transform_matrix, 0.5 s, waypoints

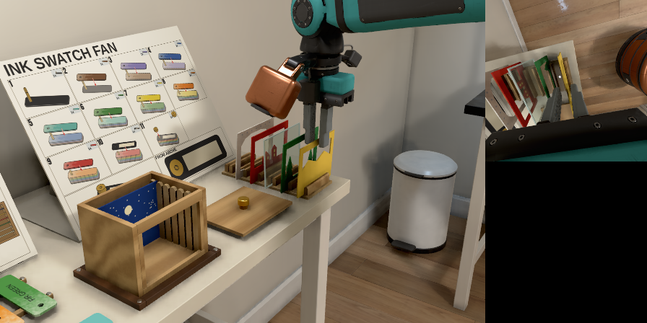R 841 55 902, 0 0 -100, -93 -37 0, 18. Camera 109 659 1247, 79 -48 -38, -53 -85 -1
matrix: 0.370 -0.929 0.003 0.841 -0.929 -0.370 0.000 0.055 0.001 -0.003 -1.000 0.902; gripper: 0.018

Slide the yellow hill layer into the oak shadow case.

matrix: 0.370 -0.929 0.002 0.841 -0.929 -0.370 0.000 0.055 0.001 -0.002 -1.000 0.902; gripper: 0.000
